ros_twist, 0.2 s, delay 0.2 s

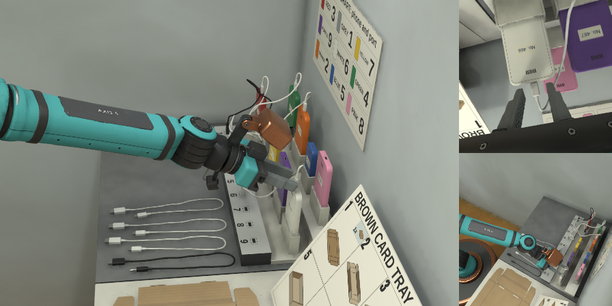R 769 -238 183, 73 -51 -45, 57 82 0, 34. Base. Camera -73 -940 976, 57 60 -56, 74 -67 3

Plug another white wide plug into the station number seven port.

twist: {linear: {x: -0.047, y: 0.086, z: -0.005}, angular: {x: 0.32, y: 0.49, z: 0.00}}
gripper: {position: 0.034}
cmd_vel: {linear: {x: 0.000, y: 0.000}, angular: {z: 0.00}}
